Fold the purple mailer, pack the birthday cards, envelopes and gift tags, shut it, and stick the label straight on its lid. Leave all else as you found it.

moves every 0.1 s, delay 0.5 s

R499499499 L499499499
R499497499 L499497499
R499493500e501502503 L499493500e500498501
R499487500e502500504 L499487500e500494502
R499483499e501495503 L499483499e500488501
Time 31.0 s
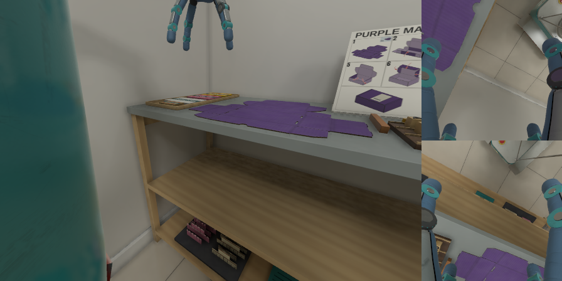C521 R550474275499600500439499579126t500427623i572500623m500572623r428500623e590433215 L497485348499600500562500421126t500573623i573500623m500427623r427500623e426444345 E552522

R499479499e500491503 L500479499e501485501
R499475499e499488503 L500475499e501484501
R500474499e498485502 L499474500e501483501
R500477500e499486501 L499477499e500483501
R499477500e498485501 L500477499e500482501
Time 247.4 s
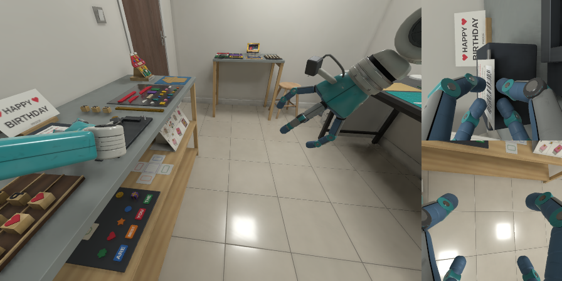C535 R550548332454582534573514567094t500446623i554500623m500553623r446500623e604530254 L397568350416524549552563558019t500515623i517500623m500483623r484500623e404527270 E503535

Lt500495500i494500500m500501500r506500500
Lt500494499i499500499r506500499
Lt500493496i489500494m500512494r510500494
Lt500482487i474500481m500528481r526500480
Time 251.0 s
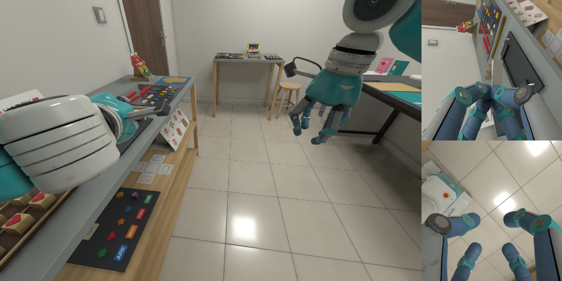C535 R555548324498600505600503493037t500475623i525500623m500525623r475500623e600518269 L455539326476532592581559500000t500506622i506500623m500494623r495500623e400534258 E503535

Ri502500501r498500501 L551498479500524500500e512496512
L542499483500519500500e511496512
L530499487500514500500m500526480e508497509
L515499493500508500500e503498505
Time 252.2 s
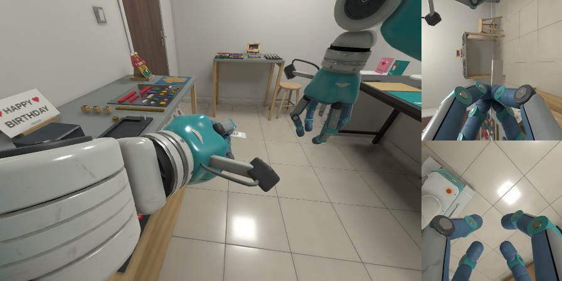C535 R556548324500600501599500486031t500477624i523500623m500522623r477500623e600516271 L505539306547532582558559444000t500506622i506500623m500494623r495500623e409532266 E503535

hold
B498500503
B491499510
B481499520
B471500526
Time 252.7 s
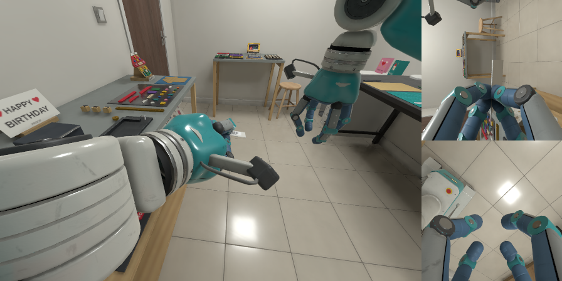C535 R556548324500600501599500486031t500477624i523500623m500522623r477500623e600516271 L505539307547532582558559444000t500506622i506500623m500494623r495500623e409532267 E503535

R499497497 B461501533
L500499498 B453502546
L499499499t500480485i472500478r530500474 B446502558
R499498498 B441502570
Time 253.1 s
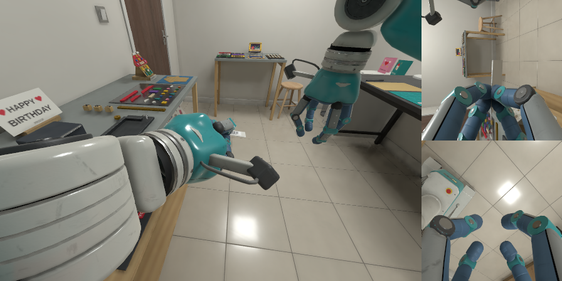C535 R556549323500600501599500486031t500477624i523500623m500522623r477500623e600516270 L505539306547532582558559444000t500506622i506500623m500494623r495500623e409532266 E503535

L499498499 B436502580
R499499500 B433502587
B432502593
L500499500500499500500 B432502599
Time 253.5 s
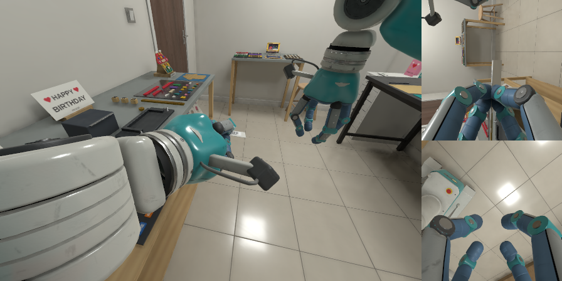C535 R555548324500600501599500486031t500477624i523500623m500522623r477500623e600516271 L505539306547532582558559444000t500506622i506500623m500494623r495500623e409532266 E503535

B435503598
B439504595
B445504591
B452504584
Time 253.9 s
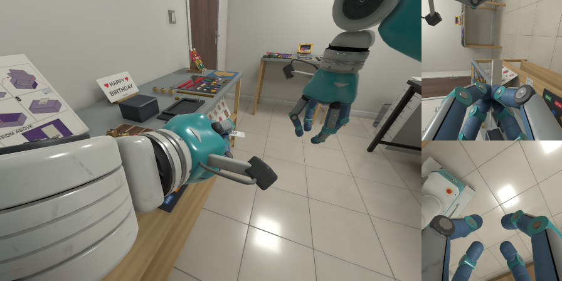C535 R555548324500600501599500485031t500477624i523500623m500522623r477500623e600516271 L505538307547532582558559444000t500506622i506500623m500494623r495500623e409532267 E503535

Lm500525481 B459505577
B467506568
B476507557
R501500501 L501500501 B486507545
